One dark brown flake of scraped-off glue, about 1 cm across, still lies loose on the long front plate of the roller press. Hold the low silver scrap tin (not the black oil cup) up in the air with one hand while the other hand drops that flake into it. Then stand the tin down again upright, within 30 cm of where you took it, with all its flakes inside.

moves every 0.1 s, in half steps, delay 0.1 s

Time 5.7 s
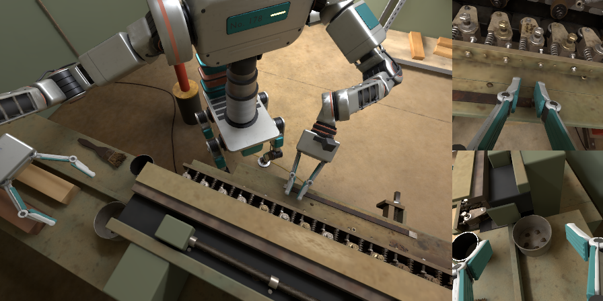C561 R404629292569564466456500410116e366631386 L545663306463563432412500548024e632646403

L515508530
L513508528
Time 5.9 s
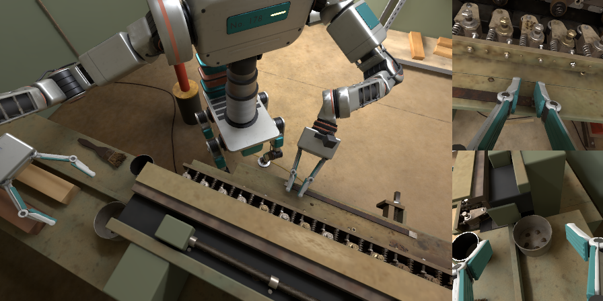C561 R404628293569564466456500410116e366631386 L546663309463563432412500548024e633646404

L510508521
hold
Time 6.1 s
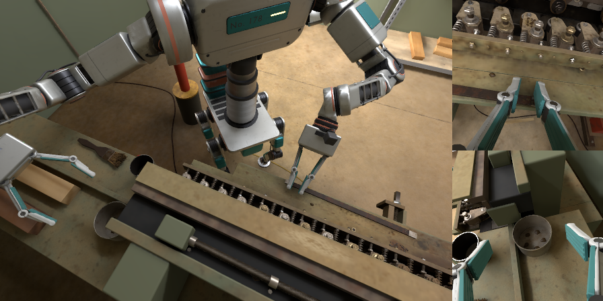C561 R404628292569564466456500410116e366631386 L547663311463563432412500548024e635647405

hold
hold
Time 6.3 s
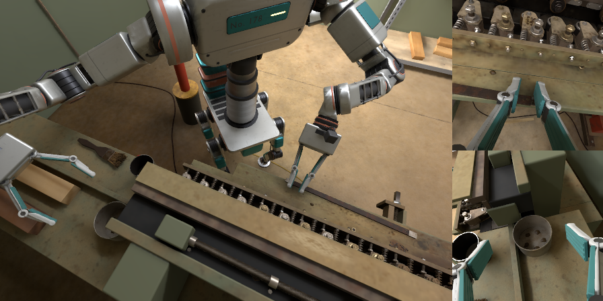C561 R404628293569564466456500410116e366631386 L548663311463563432412500548024e636647406

hold
R507514495 L504492501500500500497
R515530491 L507480495496500503500
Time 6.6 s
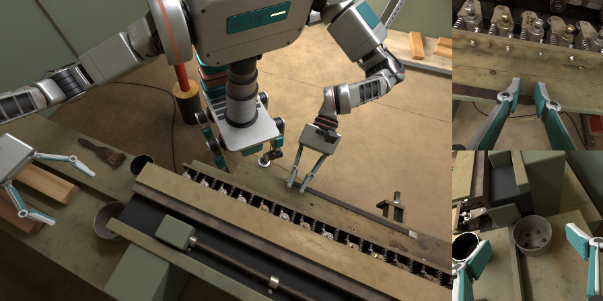C561 R404628292569564466456500410116e366631386 L548663311463563432412500548024e636647406

R524550486 L516474487485500509500
R531562482e514538498 L523476478474500515500
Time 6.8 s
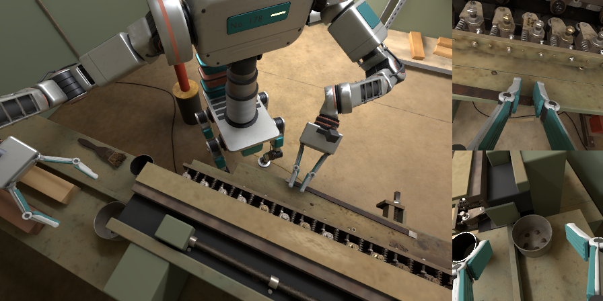C561 R406631292569564466456500410116e367632386 L548661311463562431412500548021e636647406

R537570477 L530488475465498518500
R540574475 L536492474461498521500
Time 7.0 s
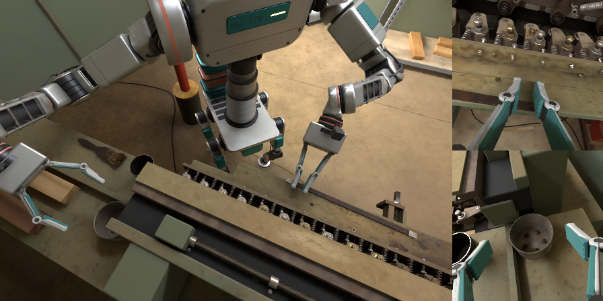C561 R408636290569564466456500410116e367634386 L550659309460555427412500548021e637649409

R542570475 L536496474459498521500
R541564479 L534496474459498521500
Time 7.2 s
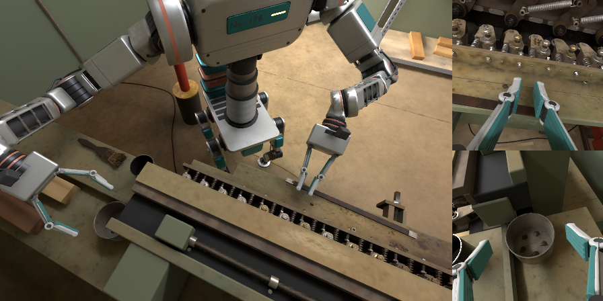C561 R412643288569564466456500410116e369637386 L553659307458544421412500547021e638655414

R539552479 L532502474463498521500
R533546482 L526508475467498518500
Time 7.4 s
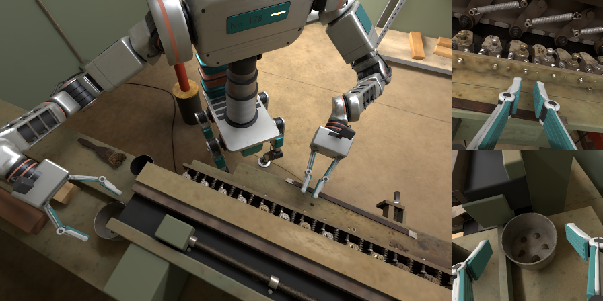C561 R415648286569564466456500410116e370640385 L556658305456533416412500547021e638661420

R528536485 L518516477474498513500e470558540
R522526488 L511522480481498509500e462554529
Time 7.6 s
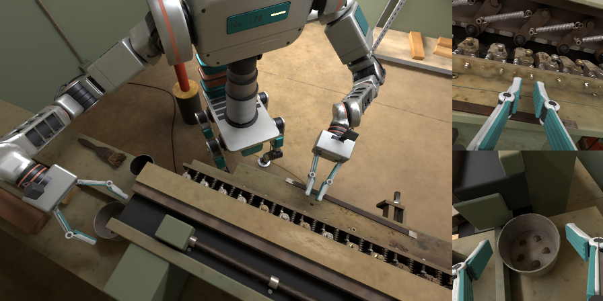C561 R418651285569564466456500410116e371642384 L558659303455523414411500546021e636666424

R515516493 L504518485489498506500
L503512491
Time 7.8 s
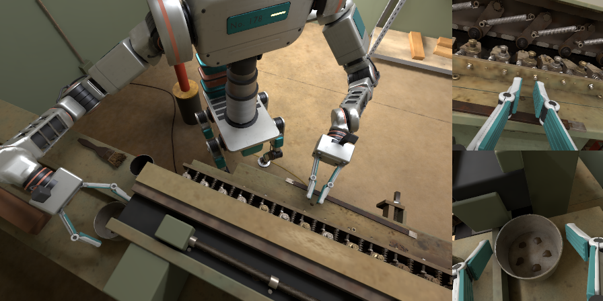C561 R420654284569564466456500410116e372643384 L559661301455518413411500546021e634670427

hold
hold
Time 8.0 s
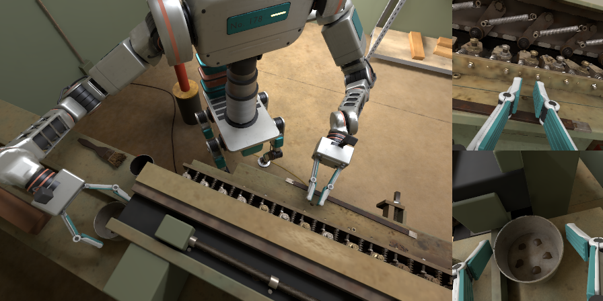C561 R420654284569564466456500410116e372644384 L559662300455516412411500546021e632672428

R500502500
hold
hold
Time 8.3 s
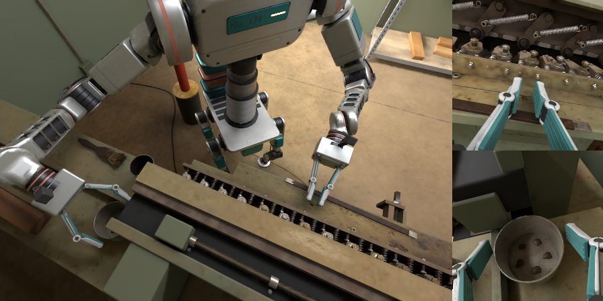C561 R420654284569564466456500410116e372644384 L559662300455516412411500546021e631673428

R500502500 L500506500
L502512500e491510506
R502504500 L502516500e487514508
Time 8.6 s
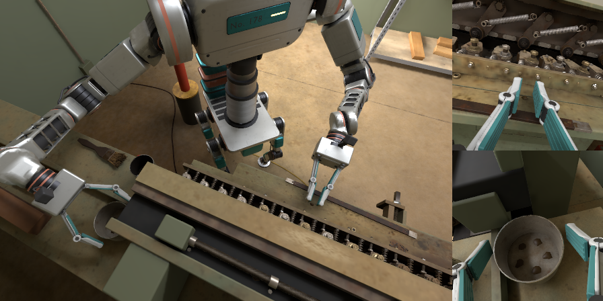C561 R420654284569564466456500410116e372644384 L559662300455516412411500546021e631673428

R502504500 L500516498e483516509
R502506500 L499510496e487510504
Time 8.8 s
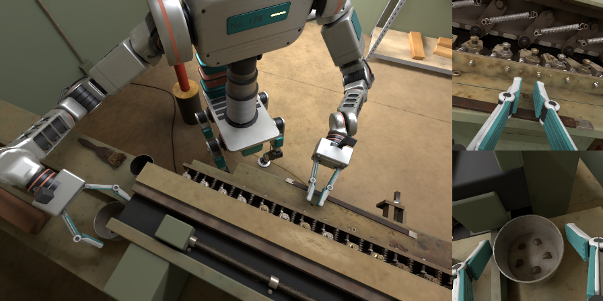C561 R420654284569564466456500410116e372644384 L559663300455516412411500546021e630674428

R502504500 L497506494e489506498
L497504494e493502497
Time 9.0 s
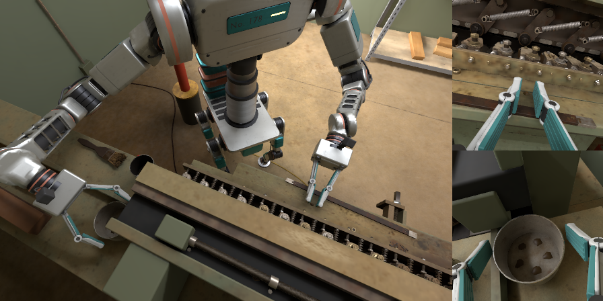C561 R421655283569564466456500410116e373644384 L559664300455516412411500546021e629675429

L497506496e496502499
Le498502498
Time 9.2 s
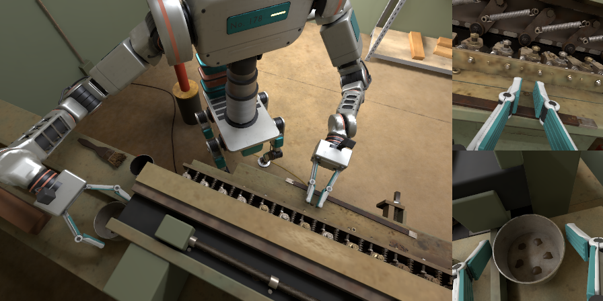C561 R421655284569564466456500410116e373645384 L559664300455516412411500546021e629675429

R500502500
hold
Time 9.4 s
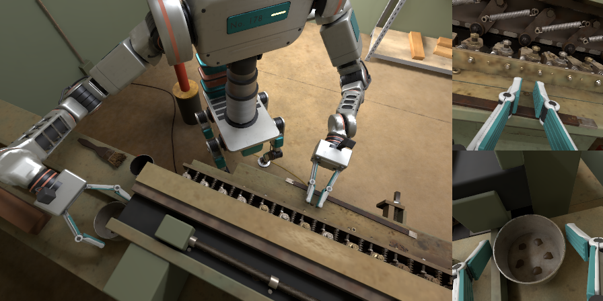C561 R421655284569564466456500410116e373645384 L559665300455515412411500545021e628675429

hold
R500500498500500500470 L497506496500500500490
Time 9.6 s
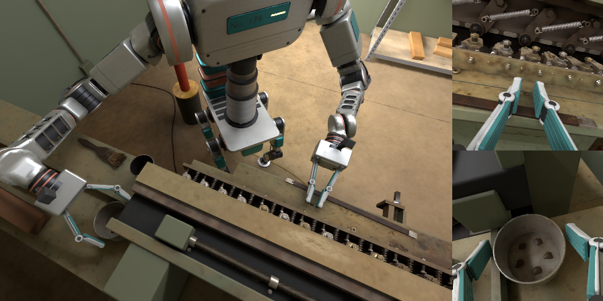C561 R421655284569564466456500410116e373645384 L559665300455515412411500545021e628676429

L497506496500502500490
L497506496502502500490
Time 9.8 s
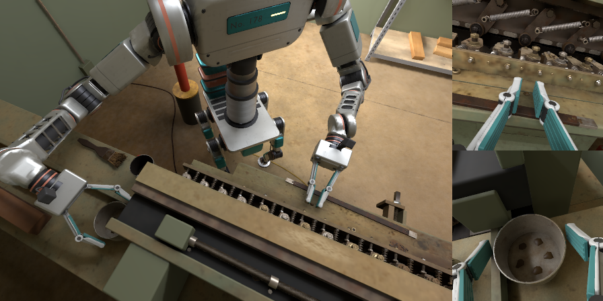C561 R421655284569564466456500410116e373645384 L559665300455515412411500545021e628676429

hold
R500502500 L502506498502500500497
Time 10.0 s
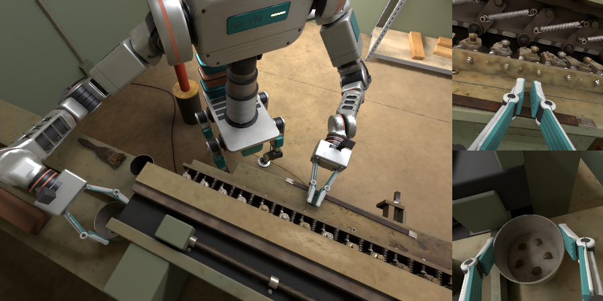C561 R421655284569564466456500410094e373645384 L559665300454515412411500546011e629675429

hold
L502506498500498500497
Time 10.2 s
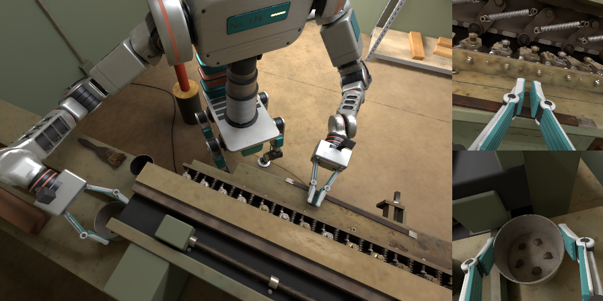C561 R421655284569564466456500410094e373645384 L559665300454515412411500546010e629675429

hold
hold
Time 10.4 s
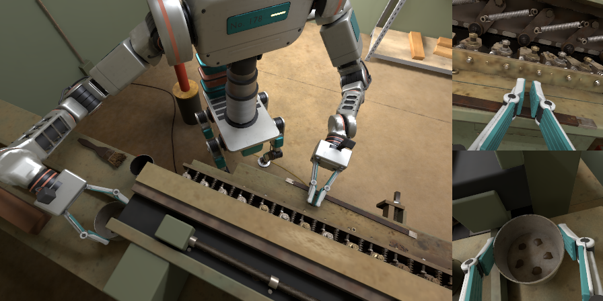C561 R421655284569564466456500410094e373645384 L559665300454515412411500546010e629675429

L502506498502500498500
hold
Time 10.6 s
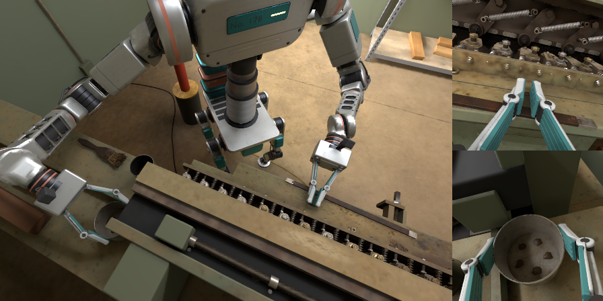C561 R421655284569564466456500410094e373645384 L559665300455515412411500546010e628676429

hold
hold
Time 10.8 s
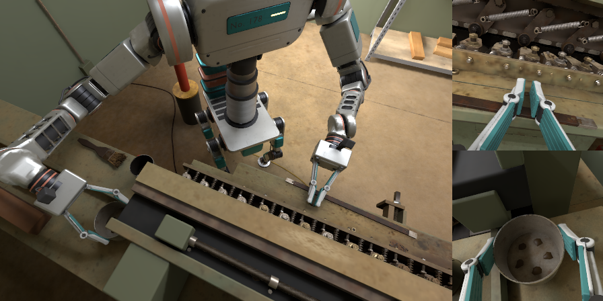C561 R421655284569564466456500410094e373645384 L559665300455515412411500546010e628676429

L500500500500500500500
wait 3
L500500498500500500503
hold
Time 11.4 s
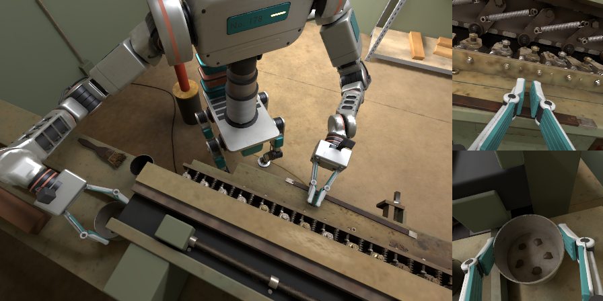C561 R421655284569564466456500410094e373645384 L559665300455515412411500546010e628676429

hold
hold
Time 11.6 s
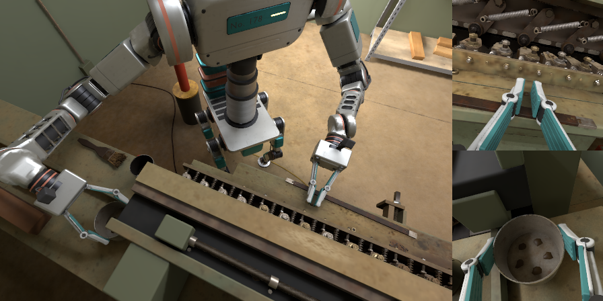C561 R421655284569564466456500410094e373645384 L559665300455515412411500546013e628676429

hold
L500502498500500500497
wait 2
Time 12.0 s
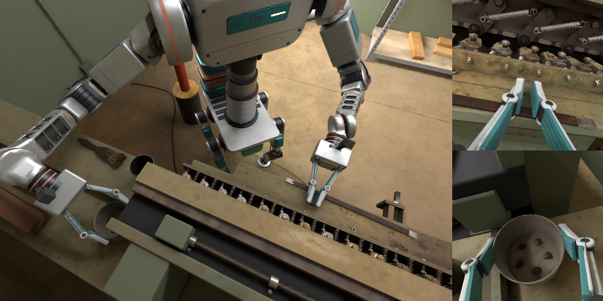C561 R421655284569564466456500410094e373645384 L559665300454515412411500546013e628676429

L500500498500500500497
hold
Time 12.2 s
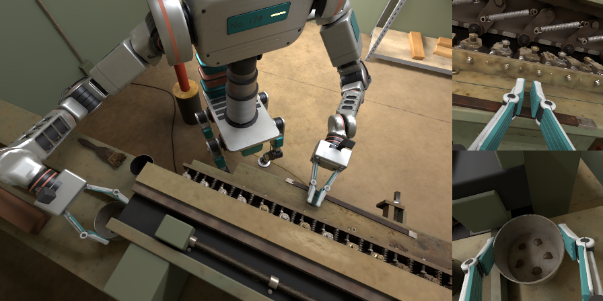C561 R421655284569564466456500410094e373645384 L559665300454515412411500546011e628676429

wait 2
R498486498
R494466499 L500496498502500500500
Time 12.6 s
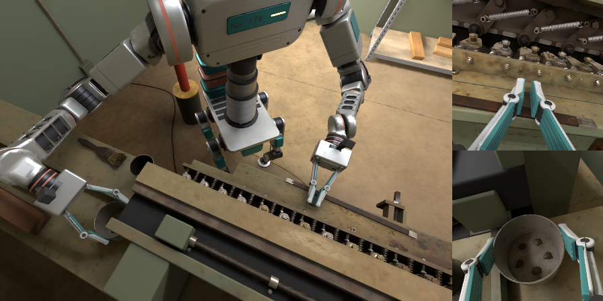C561 R421655284569564466456500410094e373645384 L559665300455515412411500546010e628676429

R490434500 L500490498
R486408500 L499480496
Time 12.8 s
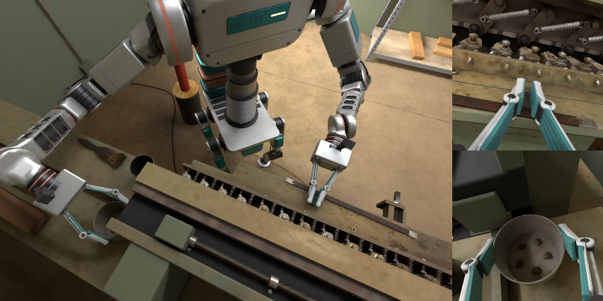C561 R420654284569564466456500410094e372644384 L559665300455515412411500546010e628676429

R484386501 L497474492
R484372501 L494470489
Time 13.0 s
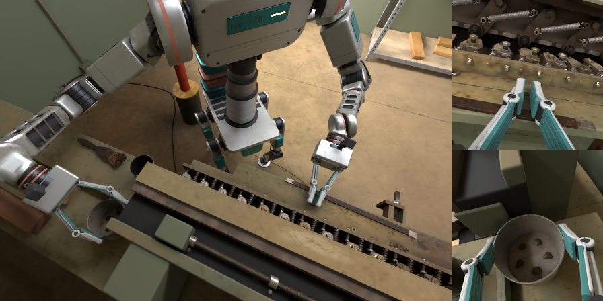C561 R419647284569564466456500410094e371640383 L559663299455516412411500546010e629675428

R484362501e484408476 L491466483
R486360502 L490462479
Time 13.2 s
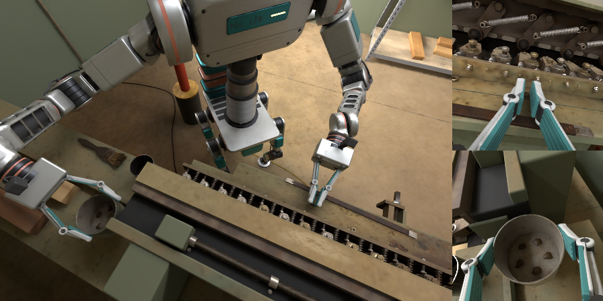C561 R418637284569564466456500410094e369633381 L558661298455516412411500546010e628674426

R494362503 L490454479
R507368507 L491448483
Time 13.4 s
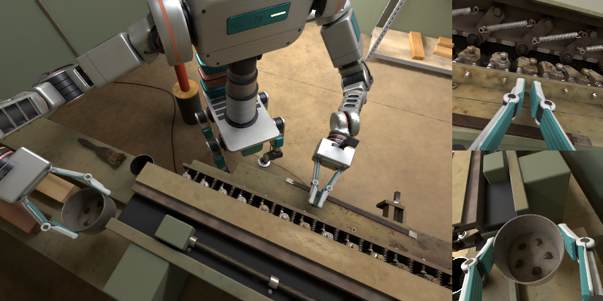C561 R417625284569564466456500410094e368625379 L557658297455516412411500546010e628673424

R544394519 L494438491
R582428529 L497432496
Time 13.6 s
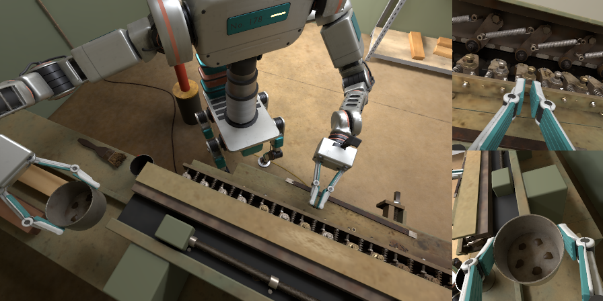C561 R417614284569565467456500410094e367615378 L557654295454516412411500546010e628671421

R616466535498498498500 L495426505504502497500
R628490539 L488424510507506495500e526444463
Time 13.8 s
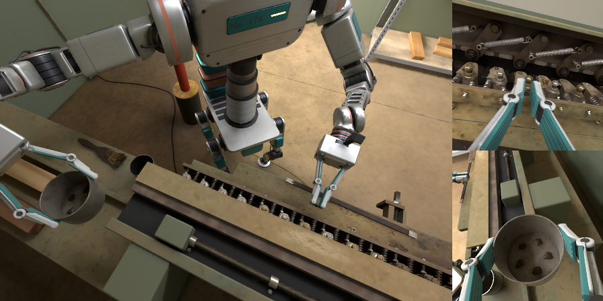C561 R422606286568565466455500410094e366609379 L556648295455516412411500546010e628669419

R633500540500496498500 L479422520512510490500e535424455
R635504542 L472426529516512485500e536410451
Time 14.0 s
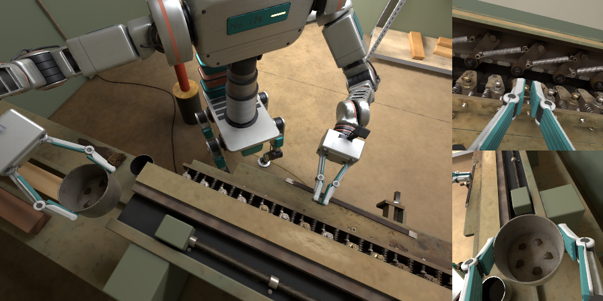C561 R432605289568565466456500410094e366608379 L556642295454517413412500547010e629666416

R637506542 L467426534519516482500
R637508544500498498500 L464430537521516482500
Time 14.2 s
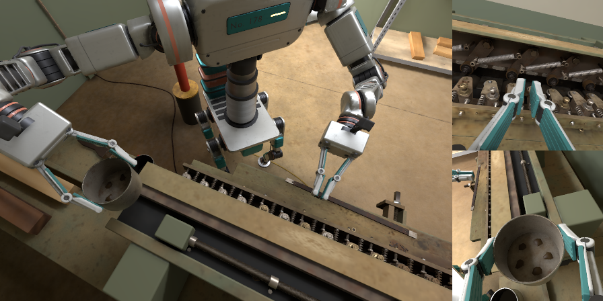C561 R443605293568565467457500410094e366605380 L554636297452522415413501550010e632659412

R637510542 L462430539522518484500
R637510542 L462430539522518484500
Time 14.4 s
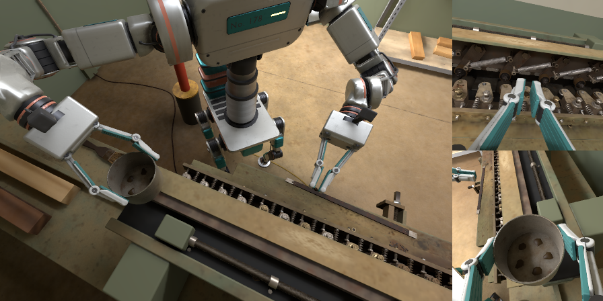C561 R455606296568565467457500410094e366597381 L551630300449530419416502554010e635650408

R637508542499496496500 L464430539524518484500
R637508542 L464430537523518482500
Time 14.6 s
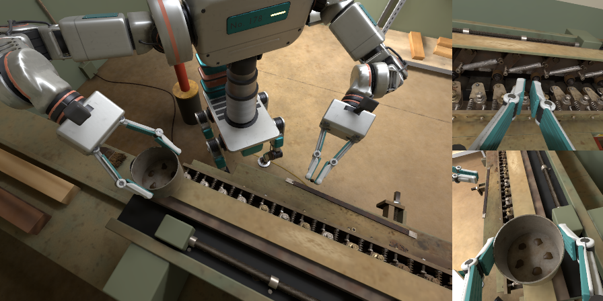C561 R466607300568565467457500410094e367588382 L547624303447536423418503558010e636642404

R635512542 L464430537523518482500
R635518542 L462430539521518482500
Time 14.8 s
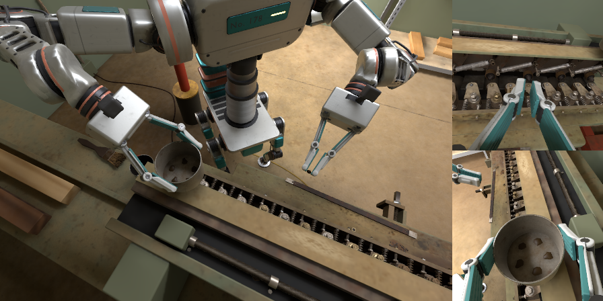C561 R477607303569565468458500409094e370579380 L545618306445544429421503562010e636633400

R633526542498496498500e569414462 L462432539521518482500
R633534542e578416458 L458436538522518484500
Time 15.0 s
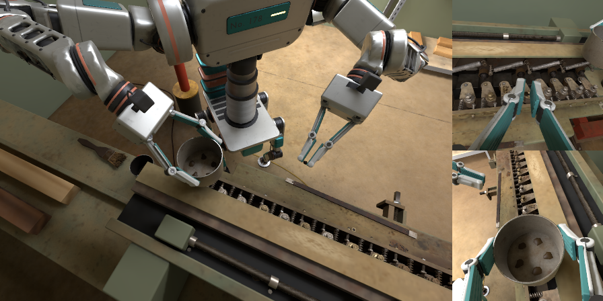C561 R488609306569565468458500409094e375571378 L541613309444551435425503566010e635624396

R626542539 L445452536522516484500
R618546537 L432472532520514486500
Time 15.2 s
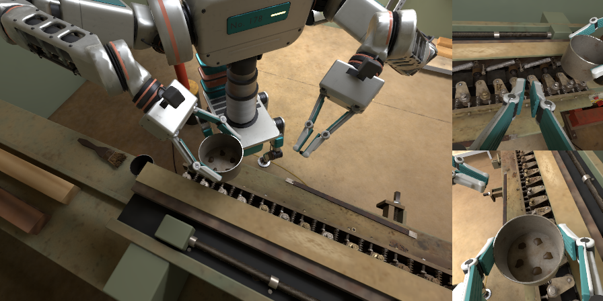C561 R499611310569565468459500409094e382563375 L538607313444558441428502570010e633615393

R601542533 L427502525514510489500
R580534527 L427526514
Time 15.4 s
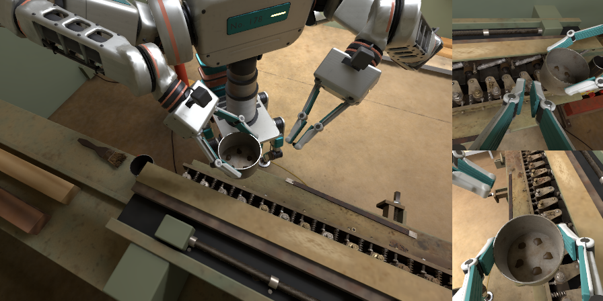C561 R509615313569565468459499409094e390556372 L533604315444563447432501573010e629608390

R552522518500498498500 L438538506504504497500
L449540501
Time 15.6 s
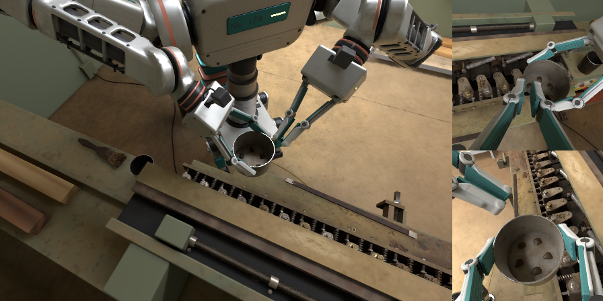C561 R516618315569565468459499409094e398549370 L527605317444567450433500574010e625606388

L467526499
hold
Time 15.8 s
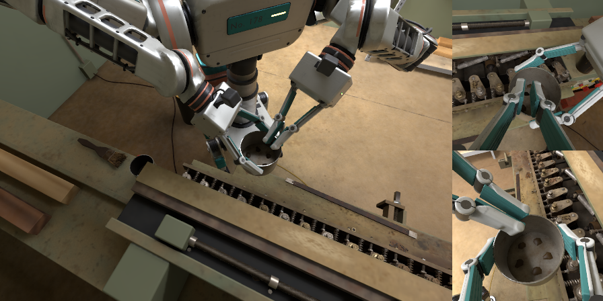C561 R519620316570565469459500409094e402547369 L522609317444567451434500575010e622607387

hold
hold
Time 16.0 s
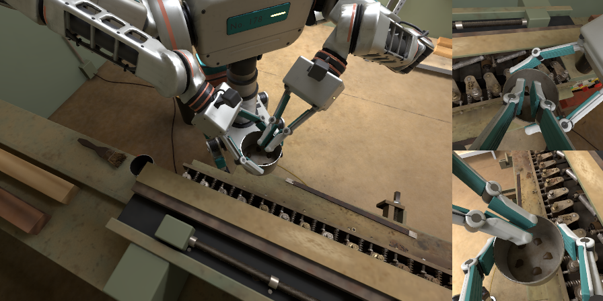C561 R519620317570564469460500408094e402547369 L520611317444567451434500575010e621608386

hold
hold
R500500500 L500500500500500500515
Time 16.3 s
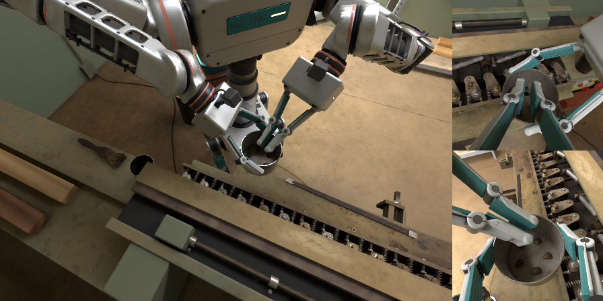C561 R519620317570564469460500408094e402547369 L520611317444567451434500575010e621608386

hold
hold
hold
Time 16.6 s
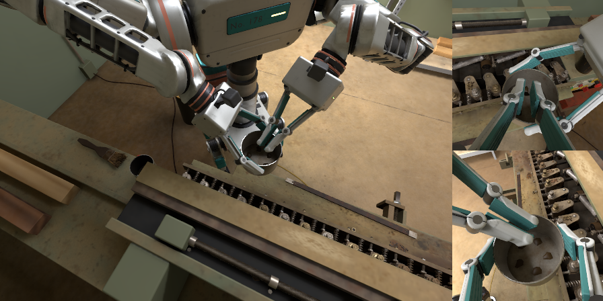C561 R519620317570564469460500408094e402547369 L520611317444567451434500575010e621608386

hold
hold
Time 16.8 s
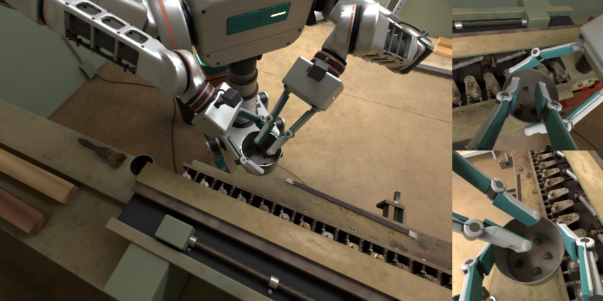C561 R519620317570564469460500408094e402547369 L520611317444567451434500575026e621608386

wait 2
R476488492 L521480505
R449476484 L542460511500498500500
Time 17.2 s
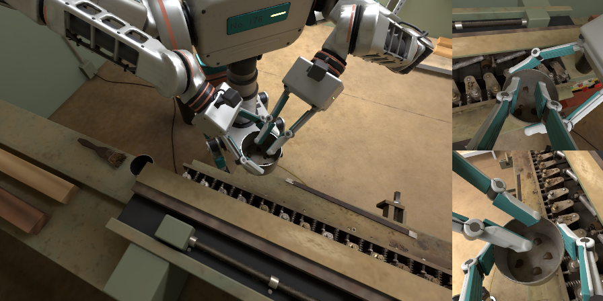C561 R519620317570564469460500408094e402547369 L520611317444567451434500575026e621608386

R416460474 L570440516498496500500
R393456470 L583434522498492500500
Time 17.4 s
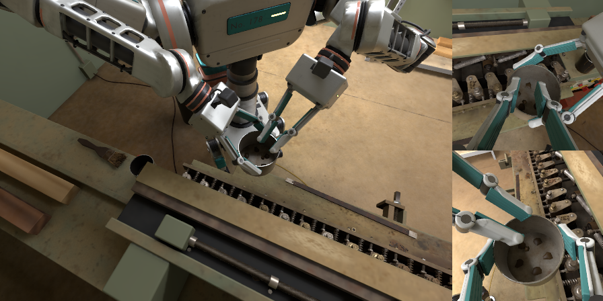C561 R516618315570564469460499409094e397550370 L523608318444567451434500575026e622607387

R381456466502502500500 L593436525498488502500e561474536
R374460463 L598442526498484502500e561478538
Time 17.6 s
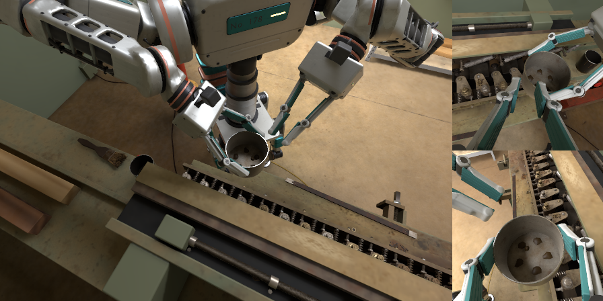C561 R508614313570564469460499408094e388557372 L529603319445566449432500574026e627604390

R370466461 L590454527498482502500e557484539
R367476460500502502500 L579464525498482502500e551486536
